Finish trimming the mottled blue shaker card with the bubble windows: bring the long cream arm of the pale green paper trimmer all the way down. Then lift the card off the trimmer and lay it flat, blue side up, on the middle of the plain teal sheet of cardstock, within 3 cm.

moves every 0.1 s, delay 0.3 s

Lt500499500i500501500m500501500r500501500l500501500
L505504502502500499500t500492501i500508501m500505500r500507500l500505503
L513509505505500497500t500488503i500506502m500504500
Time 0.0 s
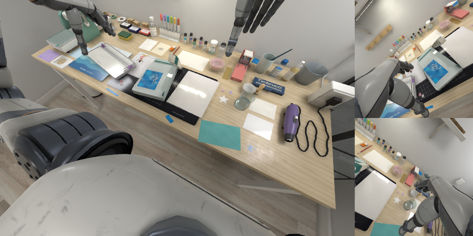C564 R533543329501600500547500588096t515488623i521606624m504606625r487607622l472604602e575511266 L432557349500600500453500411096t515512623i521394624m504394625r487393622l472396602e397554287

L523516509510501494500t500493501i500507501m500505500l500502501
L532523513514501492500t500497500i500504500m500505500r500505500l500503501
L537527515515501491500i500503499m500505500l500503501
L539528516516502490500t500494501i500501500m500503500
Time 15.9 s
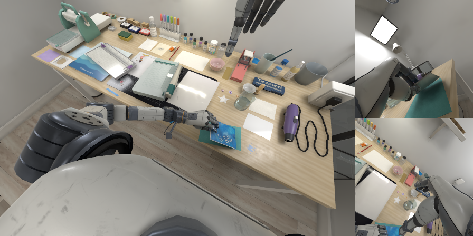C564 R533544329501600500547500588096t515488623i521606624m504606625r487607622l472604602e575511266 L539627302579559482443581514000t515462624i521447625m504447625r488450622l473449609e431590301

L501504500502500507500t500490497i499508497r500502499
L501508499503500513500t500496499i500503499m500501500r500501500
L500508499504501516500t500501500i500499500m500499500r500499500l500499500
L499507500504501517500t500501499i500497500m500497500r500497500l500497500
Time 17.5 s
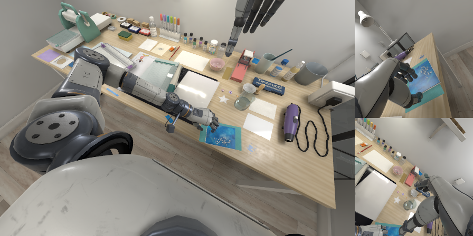C564 R533544329501600500547500588096t515488623i521606624m504606625r487607622l472604602e575511266 L532626304540591491411540521039t515480624i521426625m504426625r487425622l473424609e435560322

L500471500l500497500
L500481500
L500491500
L501497500
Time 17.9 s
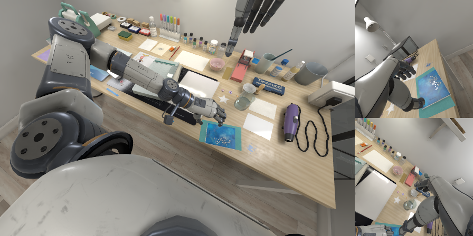C564 R533544329500600500547500588096t515488623i521606624m504606625r487607622l472604602e575511266 L532608304540591492411541521062t515491624i521414625m504415625r487414622l472413609e434542324

hold
hold
hold
hold
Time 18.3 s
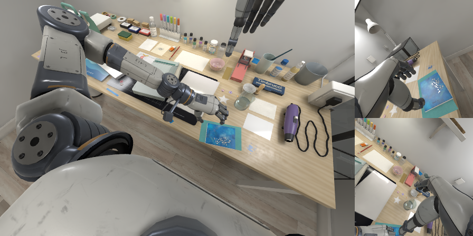C564 R533544329500600500547500588096t515488623i521606624m504606625r487607622l472604602e575511266 L532606304540591491411540521062t515492624i521414625m504415625r487414622l472412609e434539324

hold
hold
hold
hold
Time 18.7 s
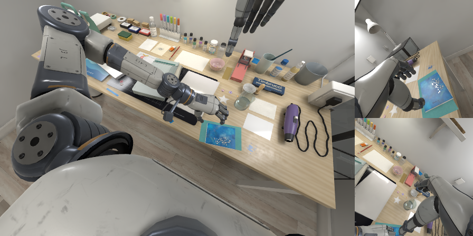C564 R533544329501600500547500588096t515488623i521606624m504606625r487607622l472604602e575511266 L532606304540591491411540521062t515492624i521414625m504415625r487414622l472412609e434539324

hold
hold
hold
hold
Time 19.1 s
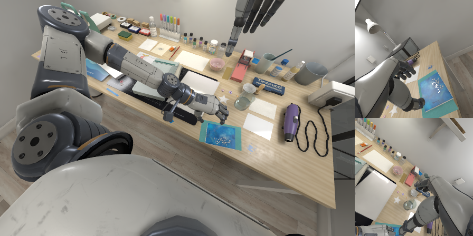C564 R533544329501600500547500588096t515488623i521606624m504606625r487607622l472604602e575511266 L532606304540591491411540521062t515492624i521414625m504415625r487414622l472412609e434539324

done
